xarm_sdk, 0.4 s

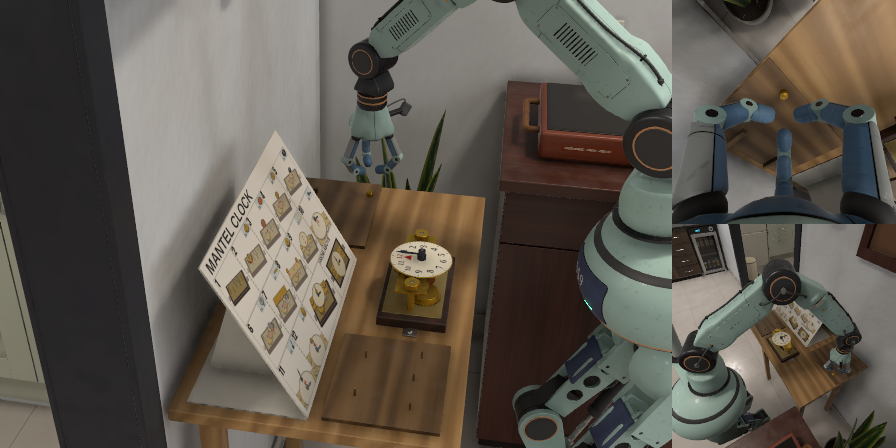R 430 -321 871, 1 0 -100, -8 100 0, 24, tips 0 -20 133, 17 10 132, -18 10 133. Base. Camera 597 1303 1816, -5 -83 -55, -100 6 0
arm.set_servo_cartesian([429.9, -321.1, 870.5, 179.9, 0.4, -175.7])
arm.set_gripper_position(144)
arm.move_thumb(0.0, -19.8, 132.8)
arm.move_index(17.4, 10.1, 132.5)
arm.move_middle(-17.5, 10.3, 132.7)
base.move(0.0, 0.0, 0.0)

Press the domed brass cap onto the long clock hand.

arm.set_servo_cartesian([430.7, -323.8, 845.2, 180.2, 0.8, -175.2])
arm.set_gripper_position(142)
arm.move_thumb(0.0, -19.6, 132.3)
arm.move_index(16.7, 10.3, 132.3)
arm.move_middle(-17.4, 10.3, 132.7)
